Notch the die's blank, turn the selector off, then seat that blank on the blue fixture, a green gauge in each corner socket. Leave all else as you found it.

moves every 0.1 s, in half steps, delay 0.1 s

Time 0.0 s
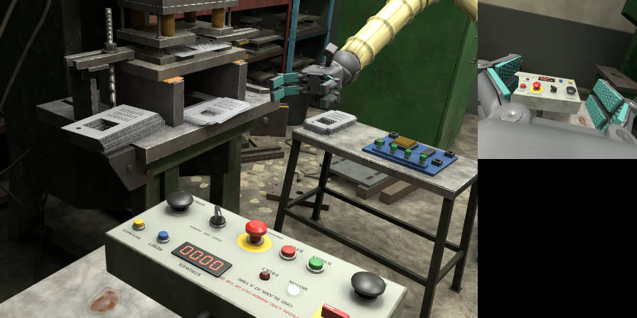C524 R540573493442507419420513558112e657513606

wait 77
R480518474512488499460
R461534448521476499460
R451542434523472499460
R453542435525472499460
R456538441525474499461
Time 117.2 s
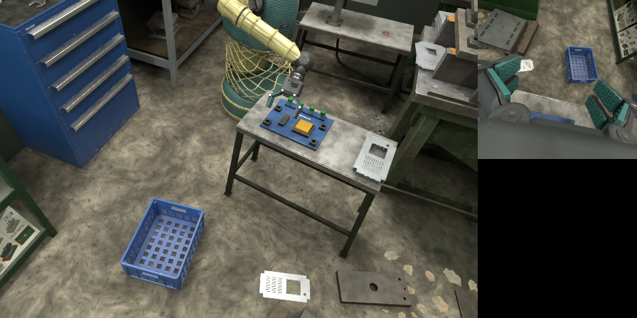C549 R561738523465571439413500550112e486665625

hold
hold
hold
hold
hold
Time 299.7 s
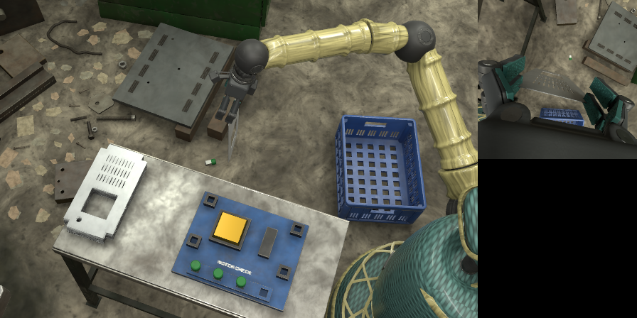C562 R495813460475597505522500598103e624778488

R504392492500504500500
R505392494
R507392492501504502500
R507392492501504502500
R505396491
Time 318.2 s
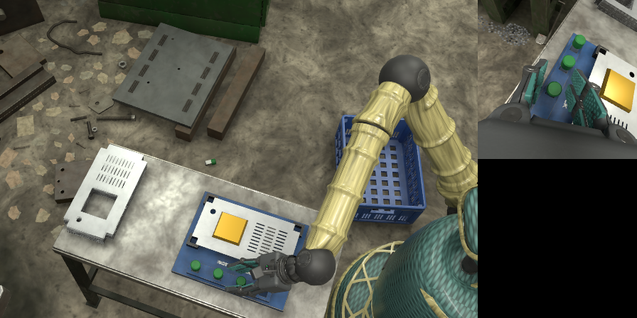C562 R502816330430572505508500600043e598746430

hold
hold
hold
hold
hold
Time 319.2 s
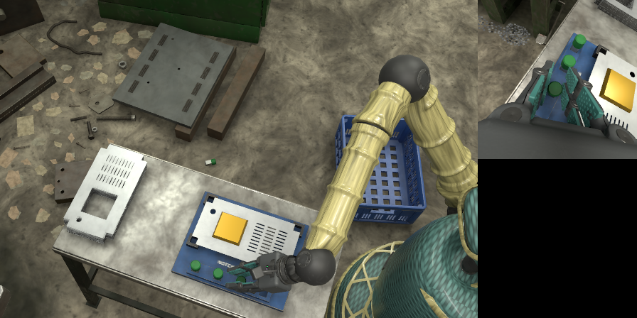C562 R502816330430572505507500600024e598746430

R502484499
R504468499
R519462505
R538466513
R562478520
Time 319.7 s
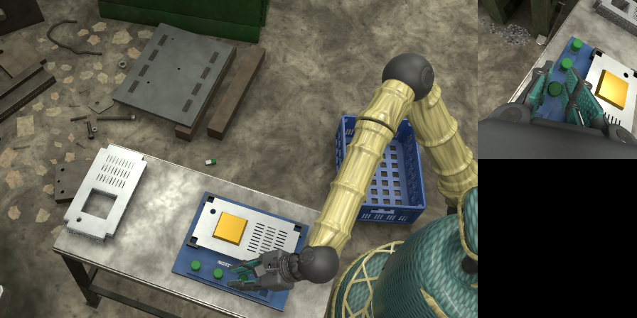C562 R504811330431572505507500600024e600744431

R576494522
R585500525
R584502526
R563506519
R537512512
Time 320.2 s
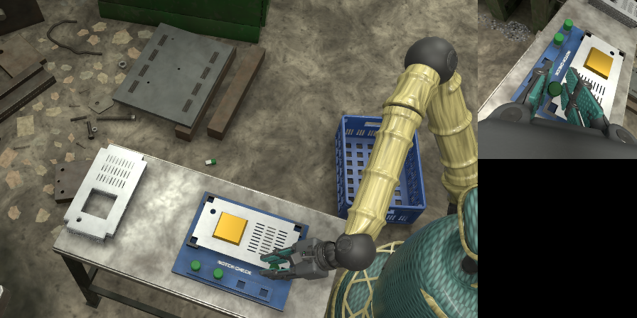C562 R525808336430571505507500600024e614740440

R516510505
hold
hold
hold
hold
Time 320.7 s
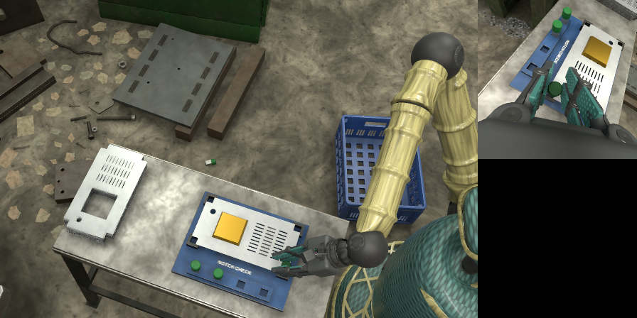C562 R530810338431572505507500600024e617739442

hold
hold
hold
hold
hold
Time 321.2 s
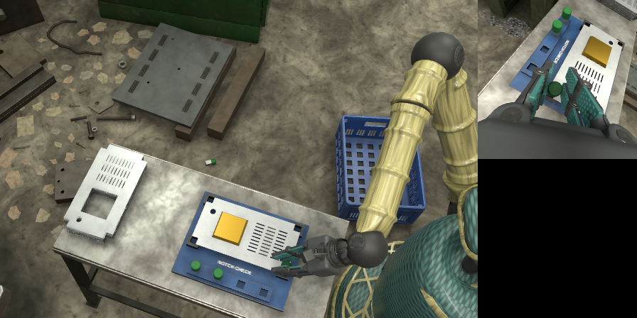C562 R530810338430572505508500600024e617739442

hold
hold
hold
hold
R500504500
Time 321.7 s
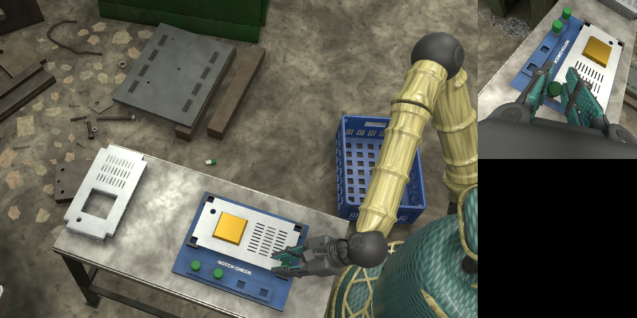C562 R530810338430572505508500600024e617739442

R501508502
R501512502
R500512500
R499516498
R500516500
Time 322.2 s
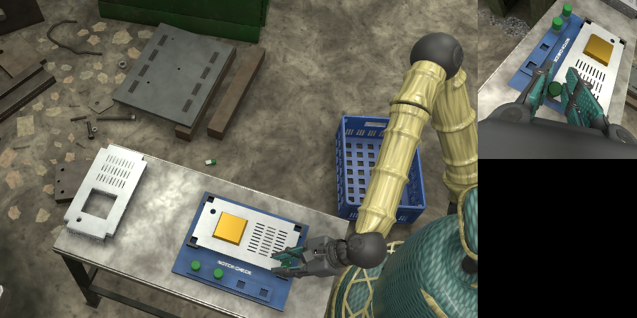C562 R530812338430572505508500600024e616740442

R500516500
R500514500
R500510500
hold
hold
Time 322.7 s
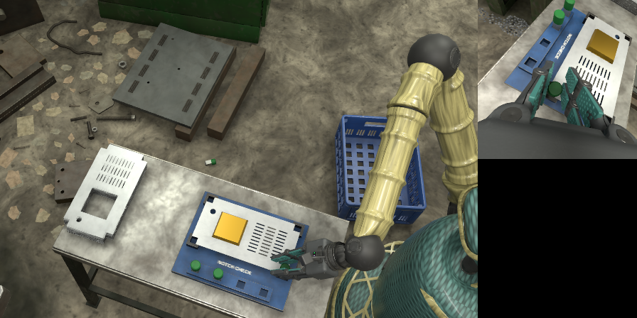C562 R530816338430572505508500600024e615740441

hold
hold
hold
hold
R500502500500500500519
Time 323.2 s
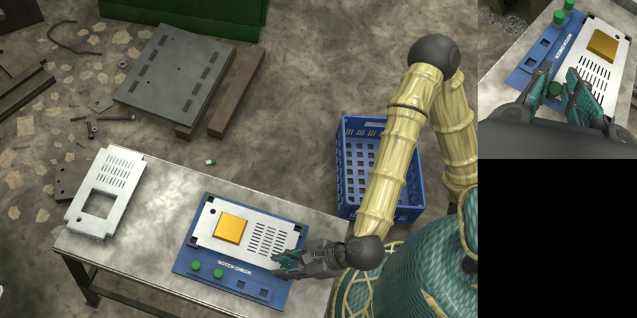C562 R530816338430572505508500600024e615740441

hold
hold
hold
R503490498
R512466499
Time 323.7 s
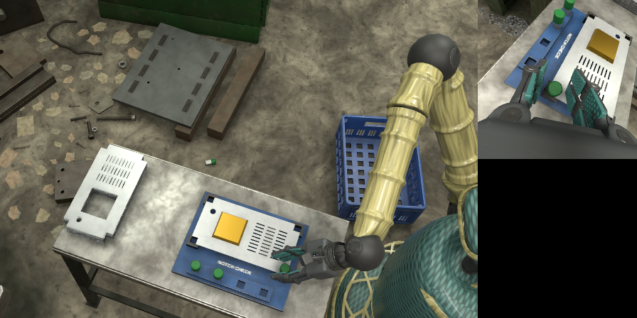C562 R530816338430572505508500600043e615740441

R506450498
R480454498
R448472495501500502500e477510493
R419488494
R403496492500500503500
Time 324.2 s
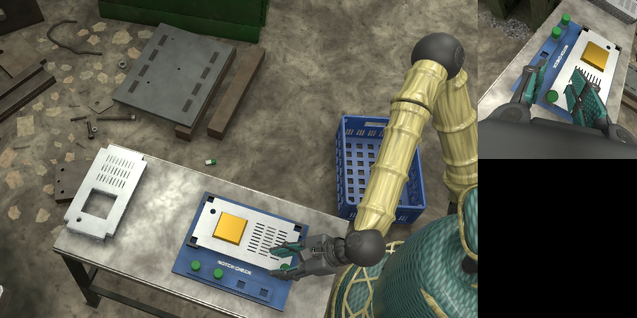C562 R526807337430571505507500600043e616740441

R397498491499500506500
R400498492
R404496491
R414500494500500503500
R438510495501498504500
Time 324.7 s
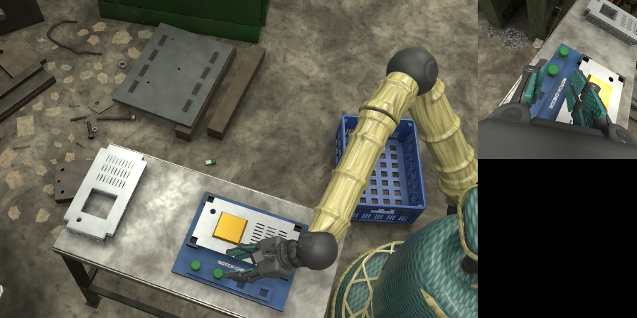C562 R499806336429570506508500600043e601745434

R461518495
R480528498500500503500
R490536500
R497538500
R499530498
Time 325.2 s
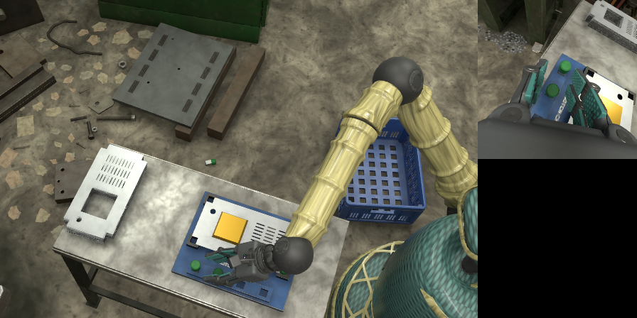C562 R489812335428569505507500600043e595749431

R500516500
hold
hold
hold
hold
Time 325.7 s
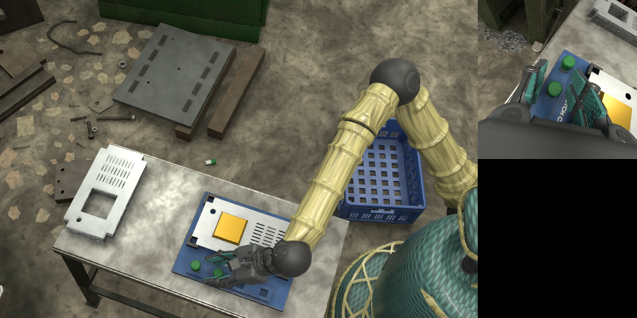C562 R488816335428569505507500600043e593750431

hold
hold
hold
R500500500500500500460
R500500500500500500460
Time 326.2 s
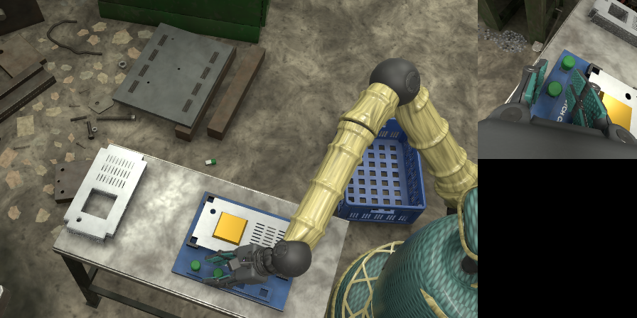C562 R488816335428569505507500600043e593750431

R502500499500500500460
R502500499500500500473
R500498500
R500486500
R498470501
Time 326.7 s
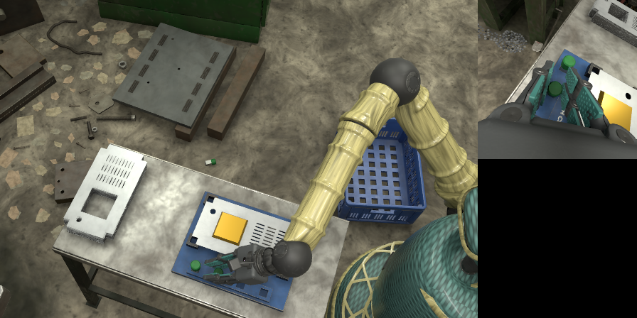C562 R489816335428569505507500600024e593750431

R490464513
R476468531
R464478551
R455490566
R448498573
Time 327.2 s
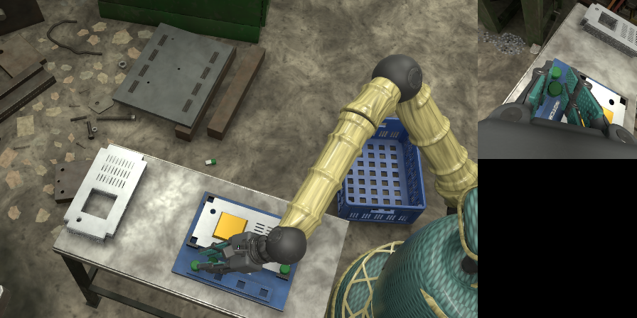C562 R484808341428569505507500600024e595750435

R450500572
R461504558
R476512534
R488508514
hold
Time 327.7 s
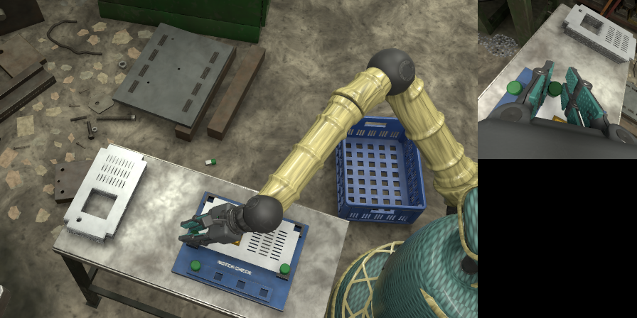C562 R473809357428569505507500600024e594757444

hold
R500500500
hold
hold
hold
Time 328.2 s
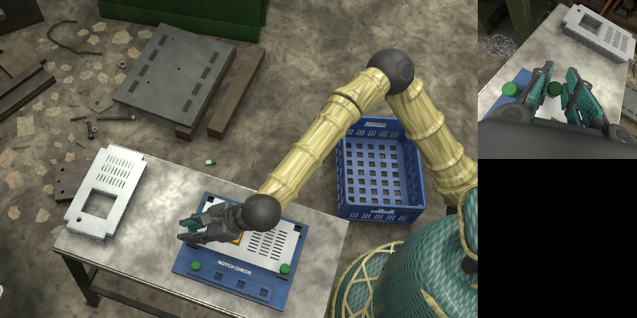C562 R472810358428569505507500600024e594757444

hold
hold
hold
hold
hold
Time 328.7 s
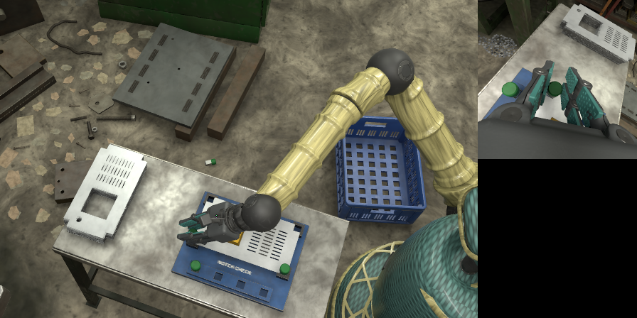C562 R472810358428569505507500600024e594757444

hold
hold
hold
hold
R500504500
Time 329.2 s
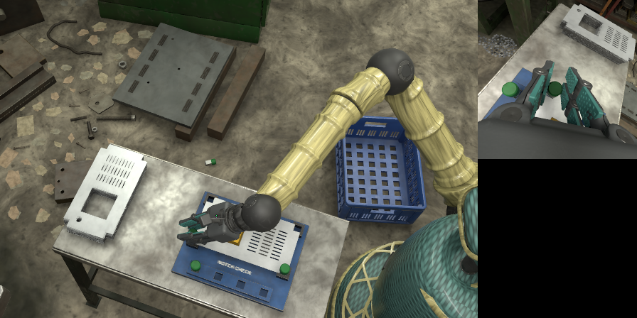C562 R472810358428569505507500600024e594757444

R500508500
R500512500
R502512499
R502516499
R500516500
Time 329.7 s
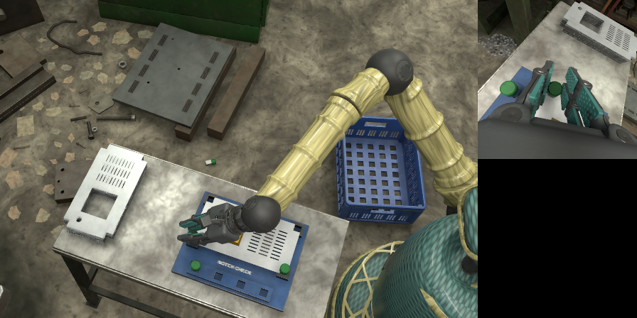C562 R472812358428569505507500600024e594757444

R500516500
R500516500
hold
hold
hold
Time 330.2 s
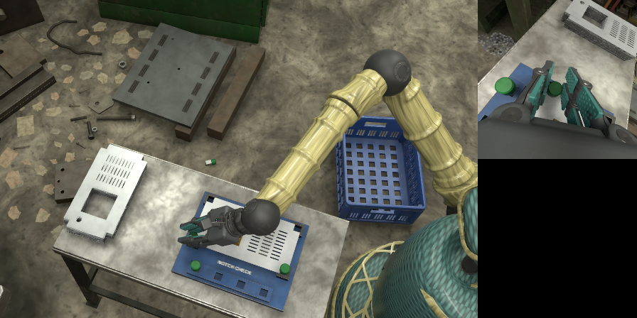C562 R472816358428569505507500600024e593758445

hold
hold
hold
hold
R500502500500500500519
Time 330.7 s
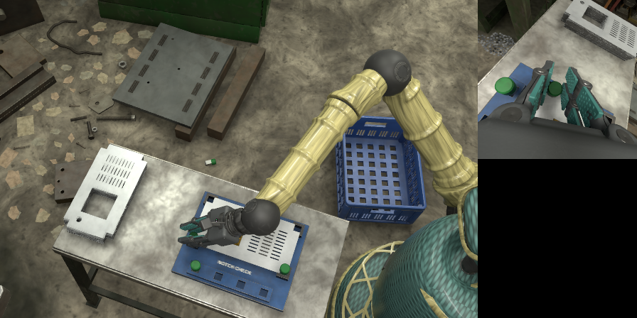C562 R472816358428569505507500600024e593758445

hold
hold
hold
R504486499
R512462499
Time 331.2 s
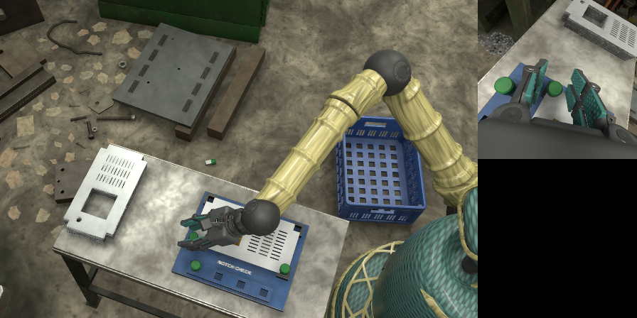C562 R472816358428569505507500600043e593758445

R516450488
R511458469
R504474446
R502486430
R498502433499500498500
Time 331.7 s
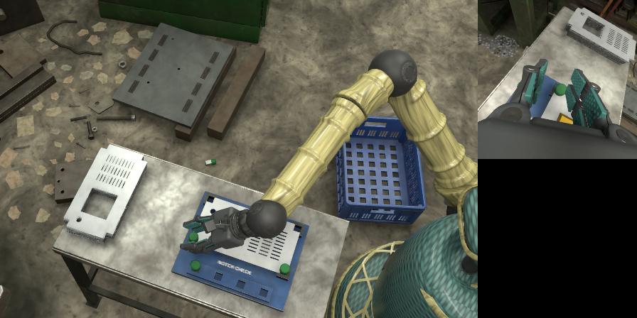C562 R475806352428569505507500600043e594754440

R498512448
R498520471
R499530486
R501536494
R502536499
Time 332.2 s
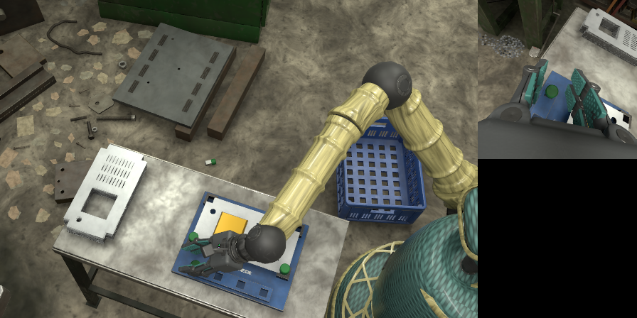C562 R474812340428569505507500600043e589754431

R500526500
hold
hold
hold
hold
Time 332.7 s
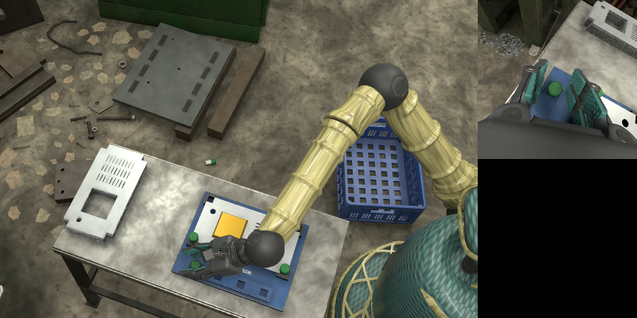C562 R474816340428569505507500600043e588755431

hold
hold
hold
hold
R502500499500500500460
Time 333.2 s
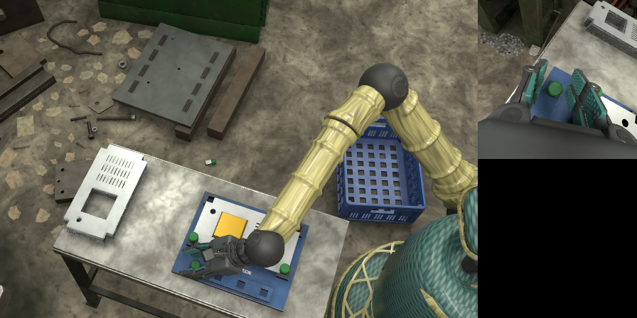C562 R474816340428569505507500600043e588755431

R502500499500500500460
R500500500500500500460
R500500500500500500471
hold
hold
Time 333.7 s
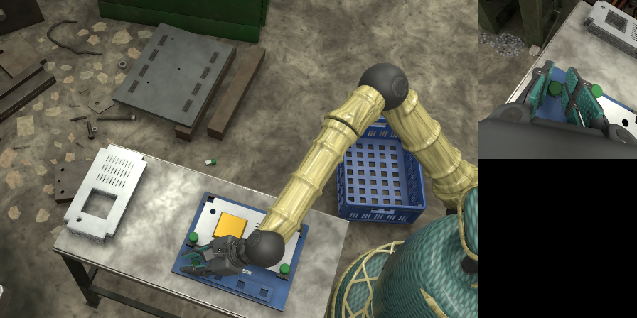C562 R474816340428569505507500600024e588755431

R500496500
R500480500
R502466509
R505462532
R508468559
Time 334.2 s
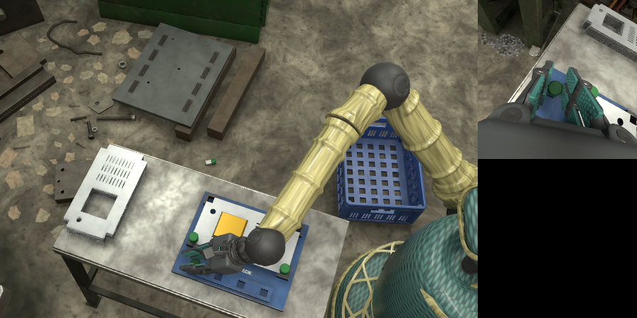C562 R475812340428569505507500600024e589754432

R514480586
R517494601e541514582
R518500605e544520585
R517500606
R517500606
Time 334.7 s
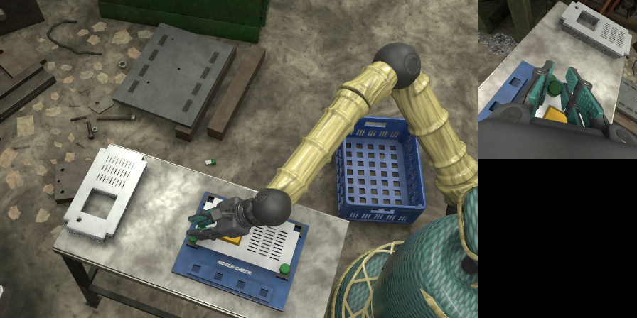C562 R479808366428569505507501600024e603757455

R516502599
R513508579
R508512552
R503508523
hold
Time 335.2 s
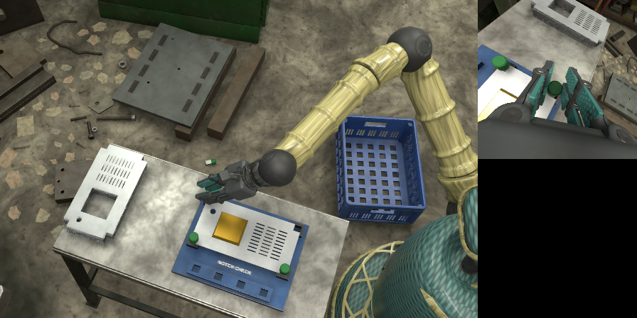C562 R482810386428569504507501600024e611761466

hold
hold
hold
hold
hold
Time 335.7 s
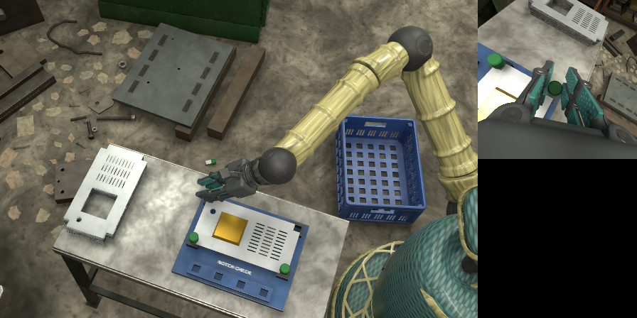C562 R483810387428569505507500600024e611761467

hold
hold
hold
hold
hold
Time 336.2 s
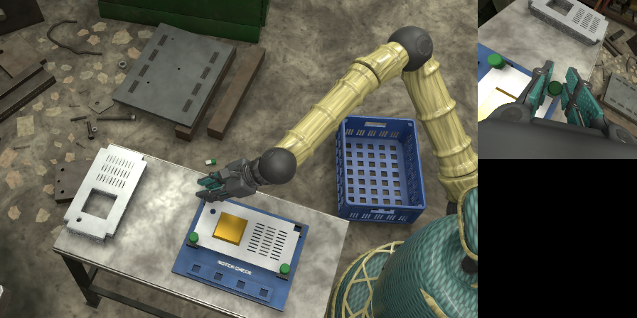C562 R483810387428569505507500600024e611761467

hold
hold
R501504502
R501508502
R501512502
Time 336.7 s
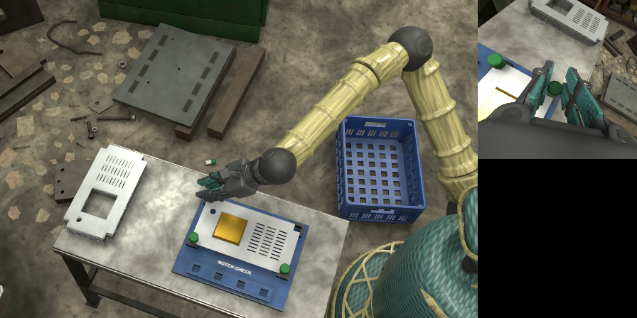C562 R483810387428569505507500600024e611761467

R502514499
R502514499
R500516500
R500516500
R500516500
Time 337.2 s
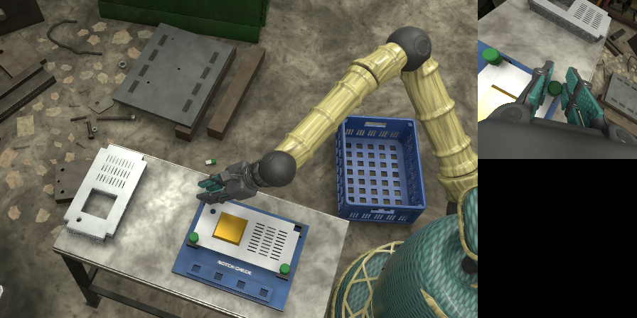C562 R483814387428569505507500600024e611762467

hold
R500502500
hold
hold
hold
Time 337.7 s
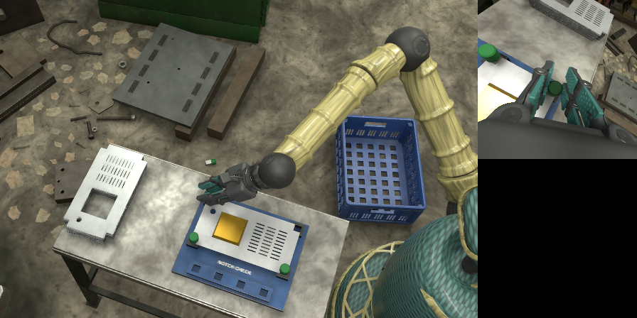C562 R483816387428569505507500600024e610763468

hold
hold
hold
hold
hold
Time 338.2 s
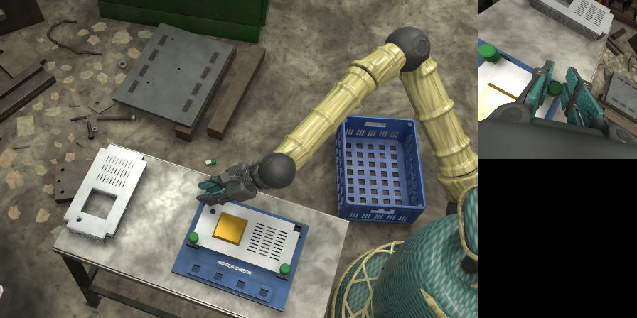C562 R483816387428569505507500600024e610763468

hold
hold
hold
hold
R500502500500500500519
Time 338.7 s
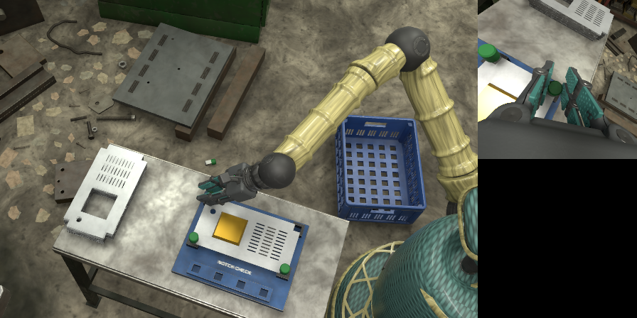C562 R483816387428569505507500600024e610763468

hold
hold
hold
R503490498
R510466497
